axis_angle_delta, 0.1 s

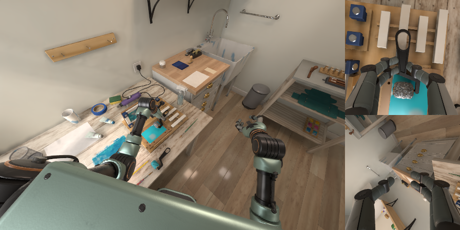R 559 -272 234, 87 -6 -49, -32 68 -66, 34, tips 0 -26 146, 12 25 147, -12 25 147. L 585 214 62, 34 -17 -92, -45 -89 0, 12, tips 0 15 145, 12 -16 146, -12 -12 145. Base. Head 14 52. Camera 126 18 726, 60 15 -79, 24 -97 0

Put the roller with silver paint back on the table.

right position: 0.0 0.0 0.0; gripper: 3.5; thumb: 0.0 0.0 -0.1; index: 0.0 0.0 0.0; middle: 0.0 0.1 0.0
left position: -1.6 0.9 -0.3; rotation: -0.63 -0.71 0.33 0.1; gripper: 0.0; thumb: 0.0 -2.6 -1.4; index: 0.0 2.4 -1.1; middle: 0.0 2.3 -1.1
base: 0.0 0.0 0.0
